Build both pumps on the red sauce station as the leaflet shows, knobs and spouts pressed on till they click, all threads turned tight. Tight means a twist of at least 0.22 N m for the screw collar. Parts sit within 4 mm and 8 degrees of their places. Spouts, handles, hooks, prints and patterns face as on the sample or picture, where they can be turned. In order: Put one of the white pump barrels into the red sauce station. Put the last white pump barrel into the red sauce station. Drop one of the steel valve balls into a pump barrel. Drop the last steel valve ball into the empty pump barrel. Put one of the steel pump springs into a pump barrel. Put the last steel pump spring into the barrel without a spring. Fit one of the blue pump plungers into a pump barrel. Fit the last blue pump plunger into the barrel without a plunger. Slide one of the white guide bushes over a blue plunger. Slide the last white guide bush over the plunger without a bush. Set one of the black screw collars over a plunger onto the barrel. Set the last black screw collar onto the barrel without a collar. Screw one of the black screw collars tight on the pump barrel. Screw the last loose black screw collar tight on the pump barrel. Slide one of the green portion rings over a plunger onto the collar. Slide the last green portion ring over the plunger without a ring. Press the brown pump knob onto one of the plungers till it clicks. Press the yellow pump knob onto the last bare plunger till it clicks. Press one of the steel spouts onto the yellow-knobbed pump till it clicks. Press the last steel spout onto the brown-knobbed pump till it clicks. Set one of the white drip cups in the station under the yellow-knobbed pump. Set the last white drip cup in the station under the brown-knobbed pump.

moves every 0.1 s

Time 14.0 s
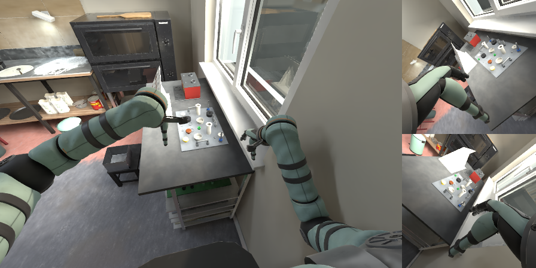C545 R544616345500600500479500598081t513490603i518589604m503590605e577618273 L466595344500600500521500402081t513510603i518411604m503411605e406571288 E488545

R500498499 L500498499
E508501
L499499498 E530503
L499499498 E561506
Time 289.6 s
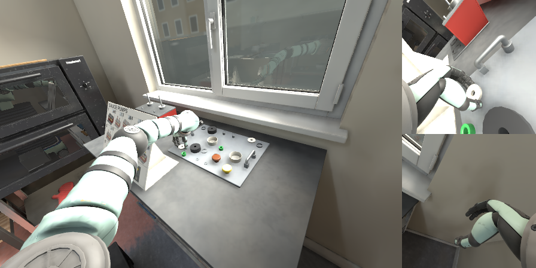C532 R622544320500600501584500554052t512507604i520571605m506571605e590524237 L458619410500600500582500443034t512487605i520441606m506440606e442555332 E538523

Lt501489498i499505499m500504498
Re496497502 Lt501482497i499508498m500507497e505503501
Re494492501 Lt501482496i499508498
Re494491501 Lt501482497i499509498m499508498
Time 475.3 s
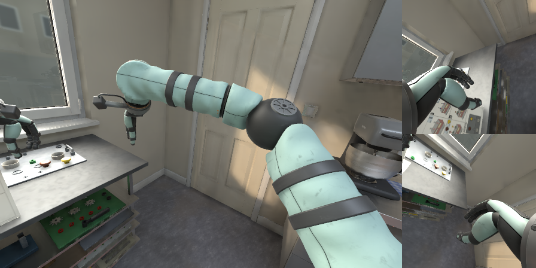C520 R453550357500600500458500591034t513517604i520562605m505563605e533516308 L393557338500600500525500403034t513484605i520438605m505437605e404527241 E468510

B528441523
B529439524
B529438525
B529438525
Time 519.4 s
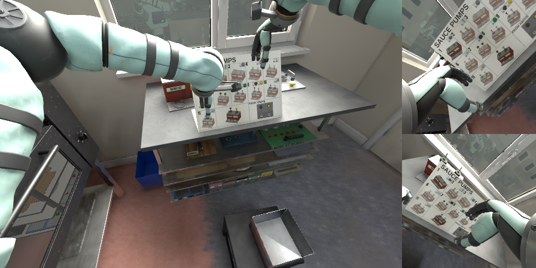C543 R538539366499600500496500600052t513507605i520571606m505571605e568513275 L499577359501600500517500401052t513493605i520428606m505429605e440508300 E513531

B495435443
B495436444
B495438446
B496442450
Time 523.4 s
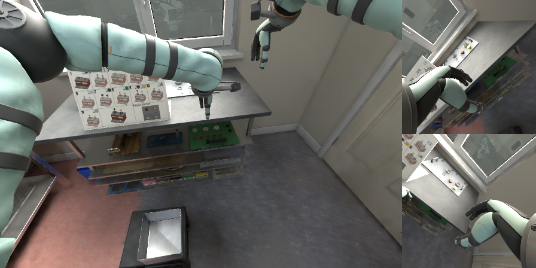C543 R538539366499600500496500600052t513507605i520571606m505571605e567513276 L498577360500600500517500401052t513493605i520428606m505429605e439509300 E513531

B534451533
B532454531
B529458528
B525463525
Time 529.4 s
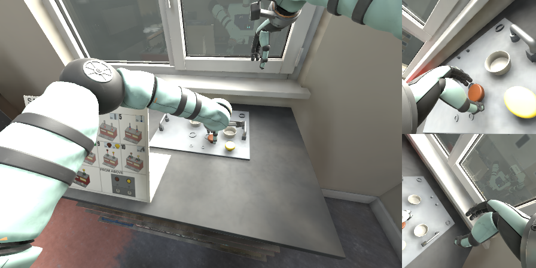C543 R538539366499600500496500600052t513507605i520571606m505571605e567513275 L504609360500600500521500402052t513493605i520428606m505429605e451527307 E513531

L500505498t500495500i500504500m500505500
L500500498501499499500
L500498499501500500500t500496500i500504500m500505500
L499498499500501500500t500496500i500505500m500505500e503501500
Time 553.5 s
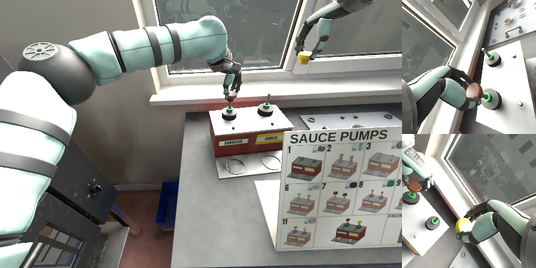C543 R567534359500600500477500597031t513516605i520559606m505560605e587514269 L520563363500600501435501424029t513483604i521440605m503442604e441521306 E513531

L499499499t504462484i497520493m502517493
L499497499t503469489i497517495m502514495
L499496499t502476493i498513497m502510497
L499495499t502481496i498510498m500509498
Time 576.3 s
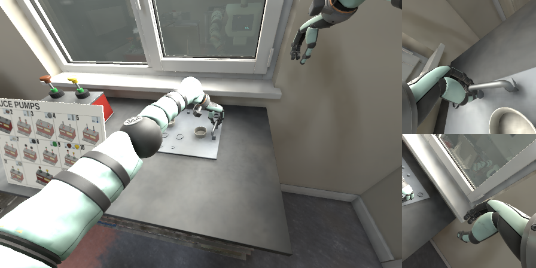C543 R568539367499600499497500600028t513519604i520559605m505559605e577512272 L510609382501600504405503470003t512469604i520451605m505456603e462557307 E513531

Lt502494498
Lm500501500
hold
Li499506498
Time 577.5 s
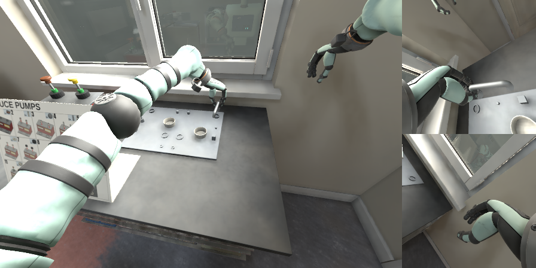C543 R588556367501600500496500600028t513519604i520559605m505559605e588519270 L511581380501600504405503470001t512468604i519450606m505458603e452544309 E513531

R520545498501500498500 L508447487
R515546498 L511448484
R510547498501500499500 L514450481500499500500
R507547498 L519455476500498500500
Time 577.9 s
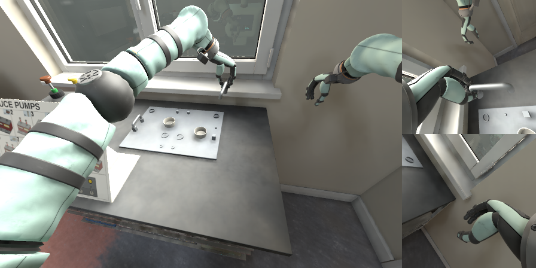C543 R594578367503600501496499600028t513519604i520559605m505559605e595528269 L517559373501600505405502469001t512468604i520451605m505458603e453532308 E513531

R504547497501499499500 L524460471500497500500
R501542497e500521505 L527465469500496500500
R500531498500500499500 L529468467500496500500
R499519498 L530469466500497499500e515478491
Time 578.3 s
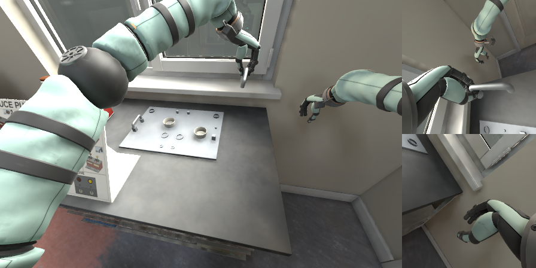C543 R595595367504600501495499600028t513519604i520559605m505559605e597536270 L530544360501600505407502464001t512468604i520451605m505458603e455523305 E513531

R499507498 L530470466500497499500
L526472470
L520478477500498500500
L512487485
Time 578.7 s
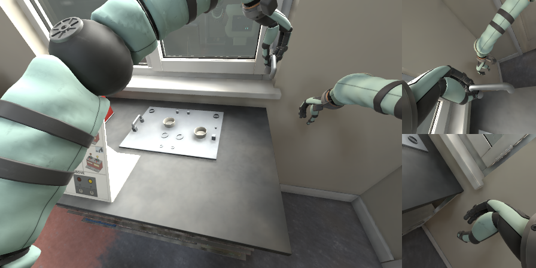C543 R595596367504600501495499600028t513519604i520559605m505559605e597537271 L540534350501600505408502461001t512468604i520451605m505458603e461514300 E513531

L504494493
hold
hold
hold
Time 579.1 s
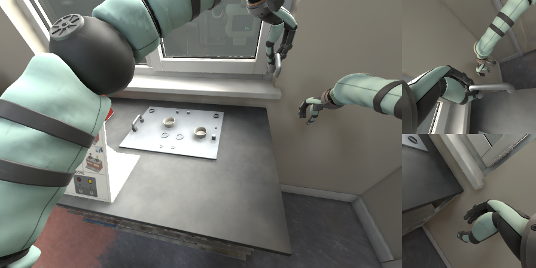C543 R595596367504600501495499600028t513519604i520559605m505559605e597537270 L542533349501600505408502460001t512468604i520451605m505458603e463514299 E513531

hold
hold
R499497498 L497499498
Lt504492498i498509497m500501500
R498497498
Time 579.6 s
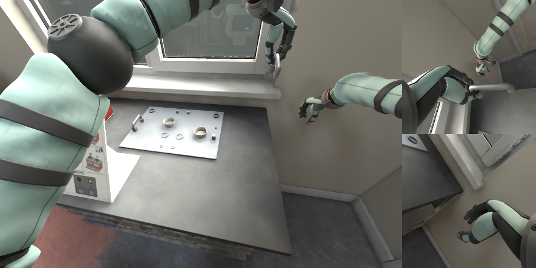C543 R595596367504600501495499600028t513519604i520559605m505559605e597537270 L541533349501600505408503460001t512468604i520451605m505458603e462514299 E513531

hold
hold
Lt503493498i498508498m500499500
Lt503494498i498507498 B501500505
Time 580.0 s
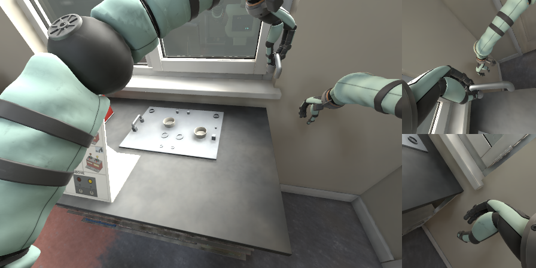C543 R595596367504600501495499600028t513519604i520559605m505559605e597537270 L541533349501600505408503460001t513468604i520451606m505458603e462514299 E513531

Lt503495499i499506498 B502500514
Lt502497499m500498501 B503499525
Li499505498 B504499535
B506499544
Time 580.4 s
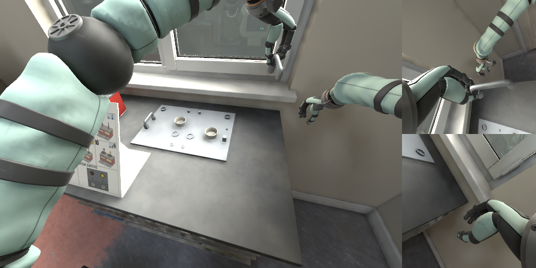C543 R595596367504600501495499600028t513519604i520559605m505559605e597537269 L541533349501600505408502460003t513470605i520451606m505457604e463514300 E513531

B507498551
Lt502492498i499506498m500501500 B508498559
Lt502490497i499507498m500502499 B509499566
B509499571
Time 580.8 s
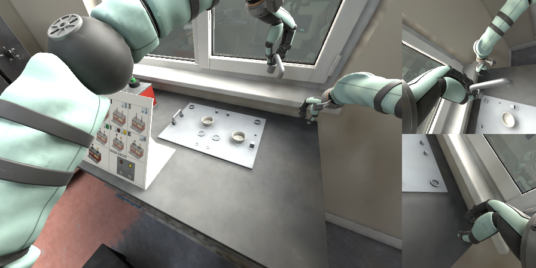C543 R595596367504600501495499600028t513519604i520559605m505559605e598537267 L541533349501600505408502460002t513469604i520451606m505458604e464514300 E513531

Lt502490497i499509497m500502499 B510498574
Lt502493498i499508498m500501500 B510498577
R499498498501500500500 Lt502494498m500500501 B510498578
Lt502496499i498506498m500498501 B510498578
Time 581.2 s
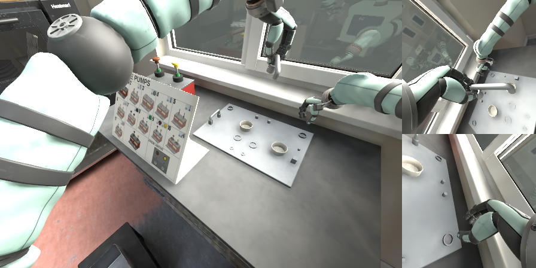C543 R595596367504600502495499600028t513519604i520559605m505559605e597537270 L541533349501600505408503460001t513468604i521451606m505459604e462514299 E513531

Lt502497499 B511498577
Lt501498499i498505498 B510499574
Li499504499m500498501 B509499569
Lt501497499 B508498564
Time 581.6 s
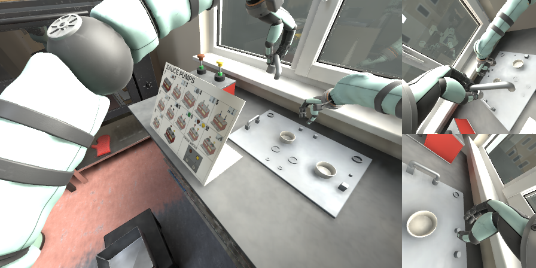C543 R595596367504600502495498600028t513519604i520559605m505559605e599537267 L541533348501600505408503460003t513470604i520451606m505457604e464514299 E513531

L498498497500500500500t502494498i499505498m500499500 B508498558
Lt502492498i499506498m500501500 B507499550
B505499542
Lt502490497i499507497m500502499 B504499532
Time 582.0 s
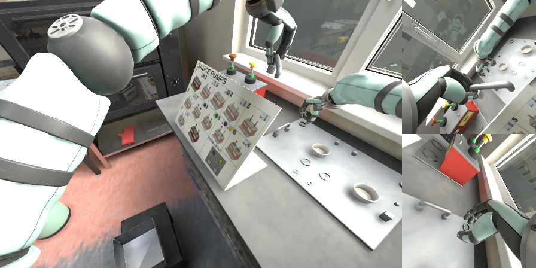C543 R595596367504600502495498600028t513519604i520559605m505559605e598537268 L541533348501600504408502460002t513469604i520451606m505457604e463514299 E513531

Li498508497 B503499522
Lt502493498i498506498 B502500512
Lt502496499m500499501
Lt503496499i499506498
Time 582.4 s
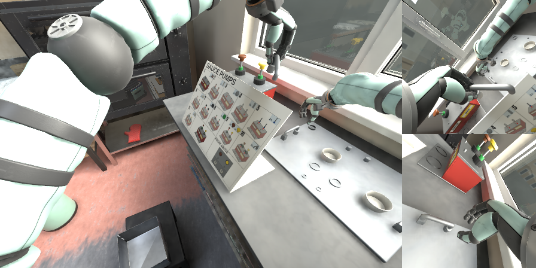C543 R595596367504600502495498600028t513519604i520559605m505559605e597537270 L541533348501600505408502460001t512469604i520451606m505458604e462514299 E513531

L499498498
hold
Lt502497499i499505498m500499500
Li499504499
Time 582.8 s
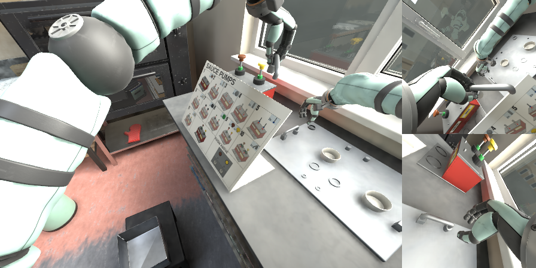C543 R595596367504600502495498600028t513519604i520559605m505559605e597537270 L542533349501600505408502460002t512470604i521451606m505458604e462514299 E513531

Lt501497500m500498501
Lt502495499i499505499m500499501
Lt502493498i498506498m501500500
Lt502494498i499505498
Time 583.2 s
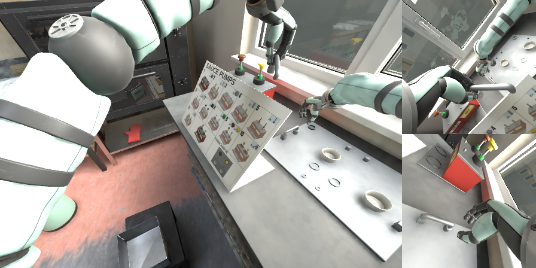C543 R595596367504600502495498600028t513519604i520559605m505559605e597537270 L542533349501600505408502460002t512469605i520451606m505457604e462514299 E513531

R496502499 Lt502496499m500499500
R492511502500499500500 Lt502497499i499504498
R491519503 Li499504499
R494522502 Lt501497499i499503499
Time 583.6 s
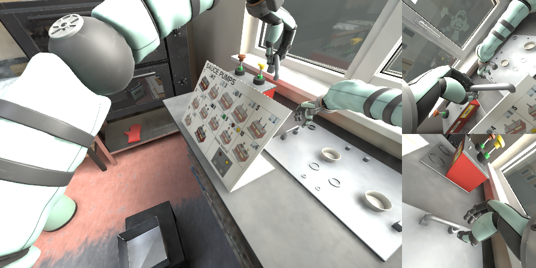C543 R593602368504600502494499600028t513519604i520559605m505559605e595540272 L542533349501600505408502460003t513470605i520451606m505457604e462514299 E513531

R497521499 Lt502495498i499505498
R498516498 Lt502493498i499506498m500501500
R498510498t500505500i500496500m500496500 Lt502492498i498507498
R498503498500499500500 Lt502489497i498508498m500502499
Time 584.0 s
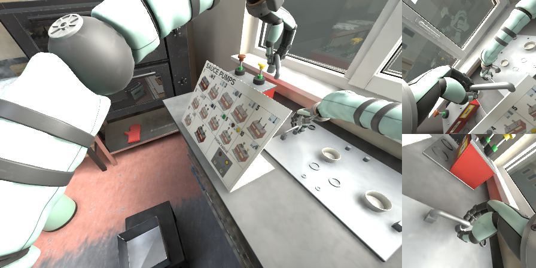C543 R593609368504600502494499600024t513521604i520557605m505557605e594545273 L542533349501600505408502460002t513469604i520451606m505458604e462514299 E513531

Ri500496500m500496500 Li498508497
R499498498501501500500t500504500i500496500m500495500 Lt502492498i499507498
Rt500503500i500496500 Lt503496499i499506498m500499501
Rt500503500i500496500m500495500 Lt503497499m500498501
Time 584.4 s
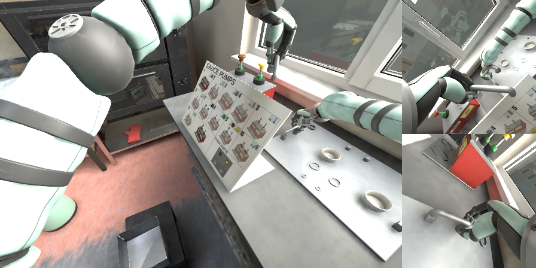C543 R593609368504600502495498600015t513525604i520553605m505552605e594546273 L541533349501600505408502460001t512468604i521451606m505458603e462514299 E513531

Rt500503500i500496500m500495500 Lt502498499i498505498
Rt500504500i500496500m500495500
Ri500496500m501500500 Li499504499
Rm500501499 Lt502496499
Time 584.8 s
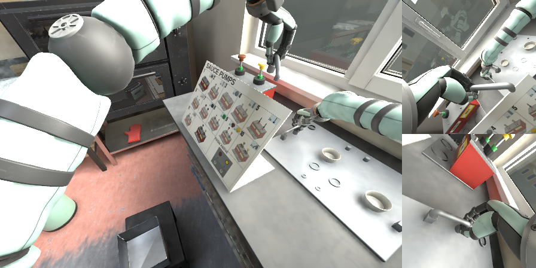C543 R593609369504600502495498600009t513528604i520548605m506550606e594545273 L542533349501600505408502460003t512470604i520451606m505457604e462514299 E513531

Rt500503499i500499499m500497498 Lt502492498i499506498m500501500
Rt500506498i499498499m499494498 Lt502491498
Lt502493498
Rt500506498 Lt502495498i499505498m500499500e503499498
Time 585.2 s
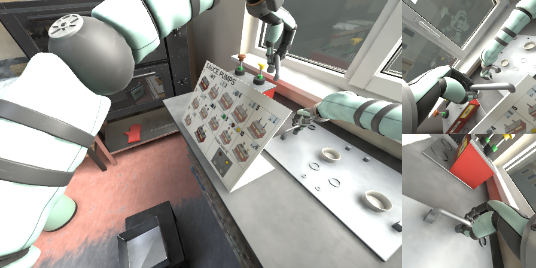C543 R593609368504600502495498600007t513530604i520547605m505550606e594545273 L541533349501600505408502460001t512469604i520451606m505458604e462514299 E513531

Lt502496499e502495496
Ri500498499m500494498 Lt502497500i499504499m500498501e503493495
Lt502496499i499506498m500499501
Lt502493498i498507498m500501500
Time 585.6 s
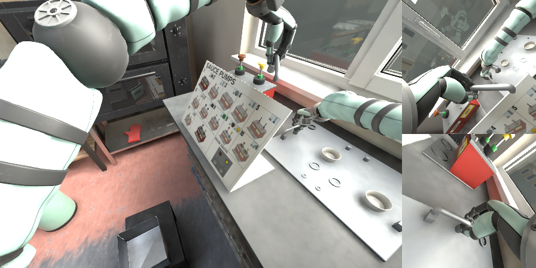C543 R593609368504600503495498600007t513530604i520547605m505550606e594545273 L541533349501600505408502460003t512469605i520451606m505457604e462510298 E513531

Rt500506498 Lt502494498i499506498m501500500
Rt500507498i499497499m500493497 Lt502496498i499505498m500499500
Rt501508497 Lt502497499i499504499
Lm500498501
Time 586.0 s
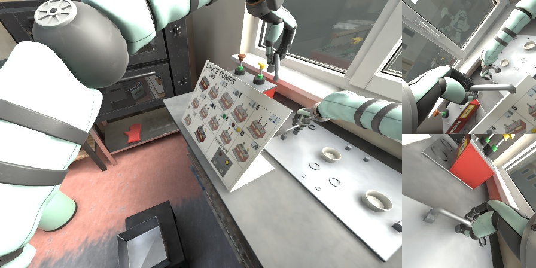C543 R593609368504600503495498600006t513530604i520547604m506550606e594545273 L541533348501600505408502460003t513470604i520451606m505457604e462510297 E513531

R498491497 Lt502495499i499505499m500499501
R498479497 Lt502491497i499507497m500501499
R498465497 Lm500502499
R498453497t500506498m500496498e498478499 Lt502493498i499506498m500501500
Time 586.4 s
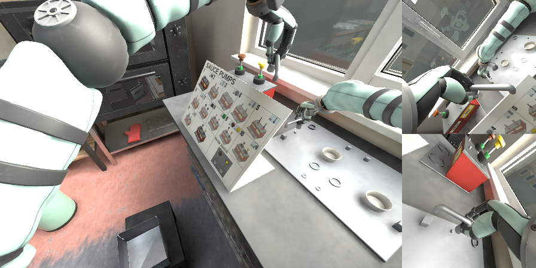C543 R593599368504600503495498600005t514531603i519547605m506548605e595541272 L541533348501600505408502460001t512468604i521451606m505458603e462510297 E513531

R498447495t500504499i500498499m500497499e498474498 Li498507498
R498445494e499476497 Lt503491497i498509497m500501500
R497446493e498478497 Li498508497
R497446491e498477495 Lt503494498i498506497m500499500
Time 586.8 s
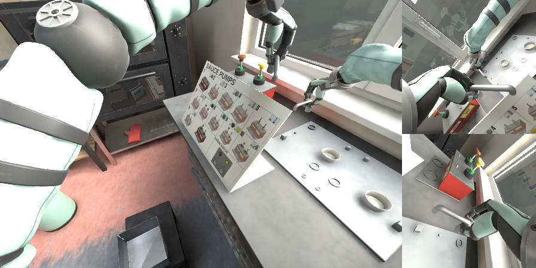C543 R592579367504600503495498600005t513530604i520547604m506548605e596528269 L542533349501600505408502460001t512468604i521452606m505459603e462510298 E513531

R495447488499498500500 Lt502496499i498505498m500498501
R494448486499494499500
R494448482500489499500t500507498i499497500 Lt503494499i498507498m500499501
R493450478500485500500t500508497i499496499m499496498 Lt503490497i498509497m500501499
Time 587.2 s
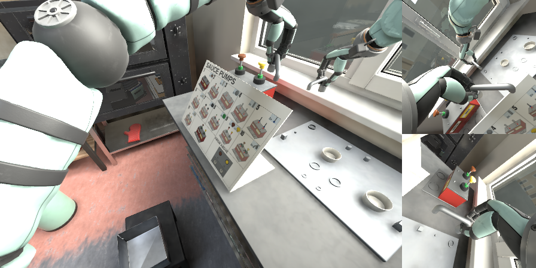C543 R590553360504600503483498598005t513531604i520547605m506548605e598518263 L541533348501600505408502460002t513469604i520451606m505458604e462510297 E513531

R492453475500484501500 Lt503491497
R491456472500484500500t500509497m499495498e504484487 Lt503493498i499507498
R491462474499486500500 Lt502496499i499506498m500498501
R492470478499489500500t500508498
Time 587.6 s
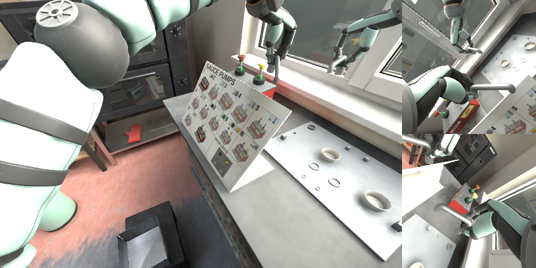C543 R587536349503600504461498592004t513531603i520547605m505548605e601512257 L542533349501600505408502460002t513469604i520451606m505458603e462510298 E513531

R494482486500493500500 Lt502497499i499505498
R497492494 Lm500498501
Rt500505499i500497499m500497499 Lt501497499i499504499
Lt502495499i499505499m500499501
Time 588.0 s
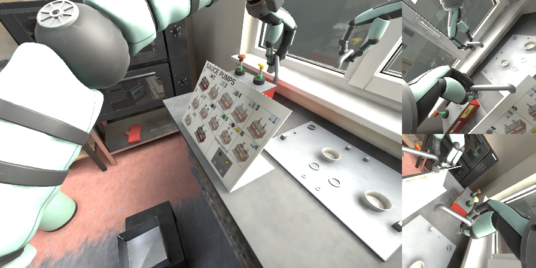C543 R586533347503600504457498590004t513531604i520546605m505548605e601510255 L542533349501600505408502460003t513470605i520451606m505457604e462511298 E513531

Lt502492498i498507498m500501500
Rt500505498i499498499
Lt502494498i499506498
R498499499 Lt502495498i499505498m500499500
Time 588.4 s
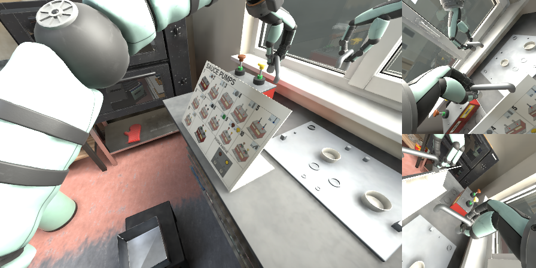C543 R586533347503600504457498590004t513531604i520547605m505548606e602510255 L542533349501600505408502460002t513469605i520451606m505458604e462511298 E513531

Lt502496499m500498501
Lt502497499
Lt502496499
Lt502494498i499506498m500500501
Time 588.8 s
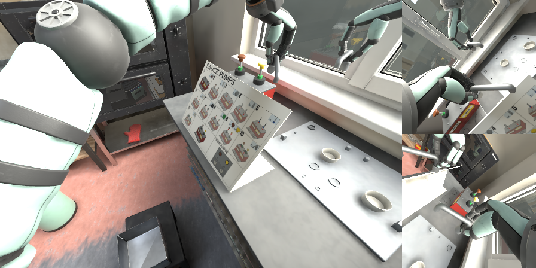C543 R586533347503600504457498590004t513531604i520547605m505548606e601510255 L542533349501600505408502460002t512470605i520451606m505458604e462511298 E513531

hold
B496504497
Lm500499500 B489510490
R496496497500500500500 Lt502495499i499505499 B482517483
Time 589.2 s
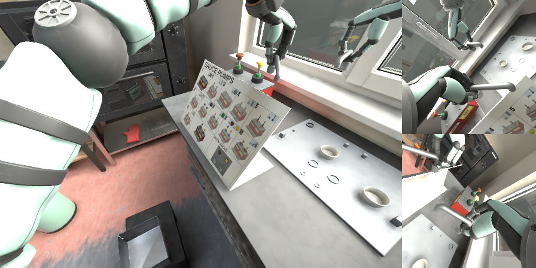C543 R586534347503600503457498590004t513531604i520547605m505548606e601510255 L541534348500600504408502460002t513469604i521451606m505458604e461510297 E513531

Lt502496499 B475524478
Lt502495499 B469530472
Lt502496499 B464535467
Li499504498 B460540463
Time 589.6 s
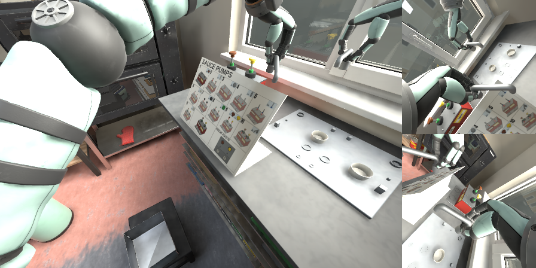C543 R586533347503600504457498590004t513531604i520547605m505548606e601510255 L541533348501600505408502460002t513469605i521451606m505458604e461510298 E513531

Lt501497500m500499501 B456544459
B454546457
Li499503499m501498501 B453547457
Lt501497499 B453547457
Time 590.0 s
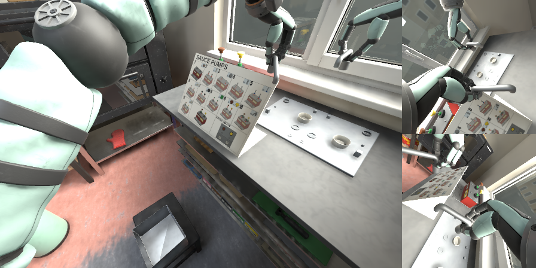C543 R586533347503600504457498590004t513531604i520547605m505548606e603510260 L541533349501600505408502460003t512470605i521451606m505457604e463510300 E513531

B455545457
B457543459
B460539463
B465535468
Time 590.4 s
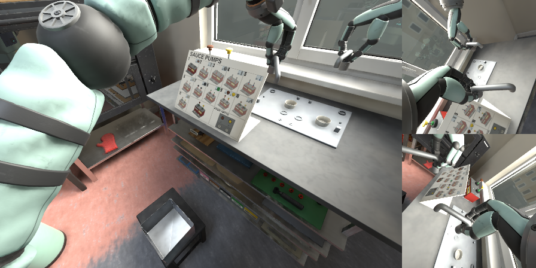C543 R586533348503600504457498590004t513531604i520547605m505548606e603511259 L542533349501600505408502460003t512470605i520451606m506457604e464511300 E513531

B470530473
B476523478
R500500500t499505498i499497499m501498499 B483516484
B490509491
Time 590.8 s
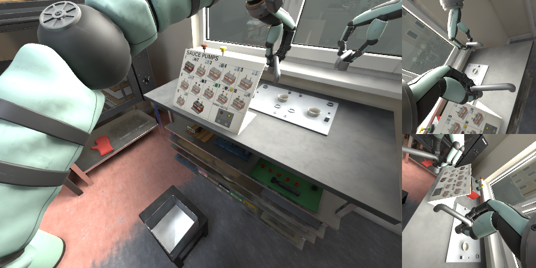C543 R586533348503600504458498591004t513531604i520546604m505548606e603511258 L542533349501600505408503460003t512470605i520451606m506457604e464511299 E513531

B496504497
B499504497
B498509492
B496516486
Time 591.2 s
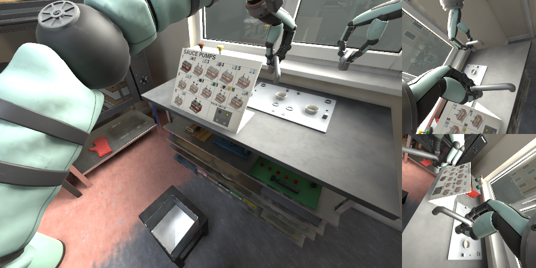C543 R586534347502600503458498591005t512531603i519546604m506549606e600510256 L541534349500600504408502460003t512470605i520451606m506457604e461511297 E513531

B494523481
B492528476
B490533472
B489539467
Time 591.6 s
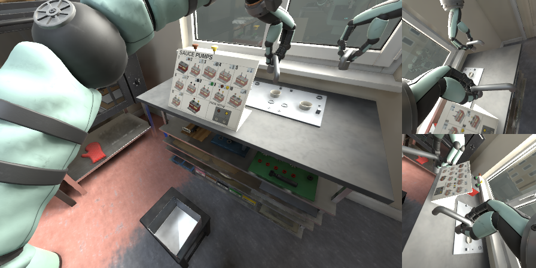C543 R586533347503600504458498591005t512531603i519546604m506549606e601510255 L541533349501600505408503460003t512470605i520451606m506457604e461510298 E513531

B489544463
B488548459
B486552456
B485556452
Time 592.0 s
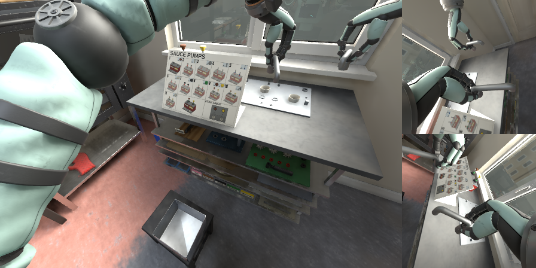C543 R586533347503600503457498590005t512531603i519546604m506549606e603510258 L541533349500600505408502460003t512470605i520451606m506457604e462510297 E513531

B485560450
Rt501505499m499497499 B484563447
B483565445
B483567443
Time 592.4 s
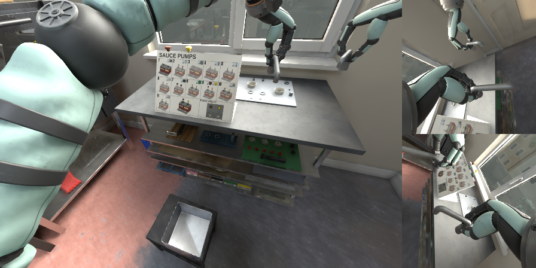C543 R586533347503600504457498590005t512531604i519546604m505549606e601510256 L541533349501600505408502460003t512470605i520451606m506457604e462511298 E513531

B483569442
B483570441
B483570441
B483570441
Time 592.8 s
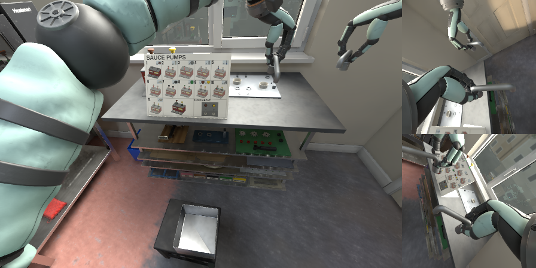C543 R586533347503600504457498590005t513531604i519546604m505548606e604511259 L541533349501600505408502460003t512470605i520451606m506457604e464511298 E513531

B483569441
B483568443
B483566444
B484564446
